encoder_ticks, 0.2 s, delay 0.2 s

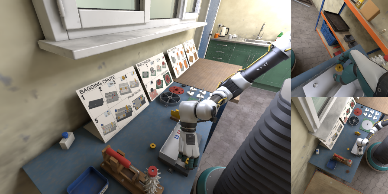R joints 3 28 97 52 -71 -43, 427 -314 50, -1 -2 -100, 72 70 -2, 36, tips 15 22 124, 24 73 126, 6 72 126, -10 41 61, -21 40 56. Torso joints 451. Base. Camera 798 -217 586, -59 -59 -55, -73 69 4
2080,2367,3148,2639,1235,1555,36,15,22,124,24,73,126,6,72,126,-10,41,61,-21,40,56,451,0,0,2048

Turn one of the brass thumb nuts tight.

2300,2323,2888,2718,883,971,36,16,21,124,23,72,126,6,73,126,-10,39,65,-21,39,60,451,0,0,2048
